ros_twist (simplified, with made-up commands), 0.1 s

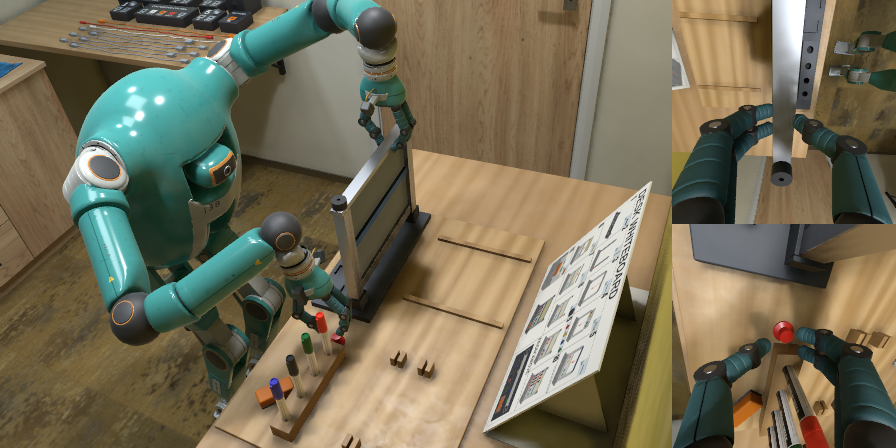R 562 -224 55, 24 1 -97, 94 25 24, 28, tips 0 -23 145, 12 22 146, -12 22 146. L 564 80 284, 1 1 -100, -100 0 -1, 17, tips 0 17 144, 12 -17 145, -12 -17 145. Base. Camera 1060 -836 980, -44 62 -65, 87 48 -14

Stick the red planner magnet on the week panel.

right_twist: {linear: {x: 0.016, y: 0.005, z: -0.060}, angular: {x: 0.00, y: 0.00, z: 0.00}}
right_gripper: {position: 0.026}
right_thumb: {thumb_x: 0.000, thumb_y: -0.026, thumb_z: 0.017}
right_index: {index_x: 0.000, index_y: 0.018, index_z: 0.017}
right_middle: {middle_x: 0.000, middle_y: 0.020, middle_z: 0.017}
left_twist: {linear: {x: 0.000, y: 0.000, z: 0.000}, angular: {x: 0.00, y: 0.00, z: 0.00}}
left_gripper: {position: 0.003}
left_thumb: {thumb_x: 0.000, thumb_y: 0.000, thumb_z: 0.000}
left_index: {index_x: 0.000, index_y: 0.000, index_z: 0.000}
left_middle: {middle_x: 0.000, middle_y: 0.000, middle_z: 0.000}
cmd_vel: {linear: {x: 0.000, y: 0.000}, angular: {z: 0.00}}
